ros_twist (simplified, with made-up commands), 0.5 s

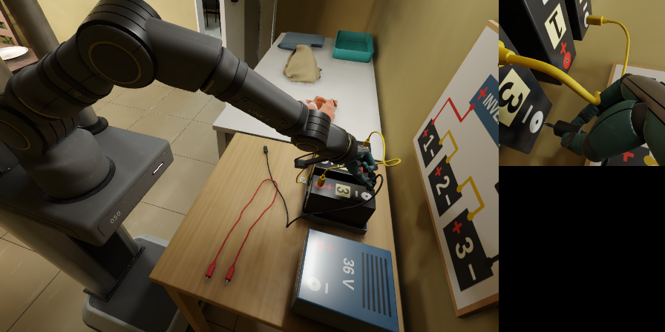R 684 206 146, 66 -26 -70, 37 93 1, 2, tips 14 29 104, 13 50 105, 6 38 52. Base. Camera 532 -217 545, -22 67 -71, 95 32 2

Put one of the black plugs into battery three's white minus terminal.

twist: {linear: {x: 0.000, y: 0.001, z: -0.021}, angular: {x: 0.00, y: 0.00, z: 0.00}}
gripper: {position: 0.000}
thumb: {thumb_x: 0.000, thumb_y: 0.000, thumb_z: 0.000}
index: {index_x: 0.000, index_y: 0.000, index_z: 0.000}
middle: {middle_x: 0.000, middle_y: 0.000, middle_z: 0.000}
cmd_vel: {linear: {x: 0.000, y: 0.000}, angular: {z: 0.000}}
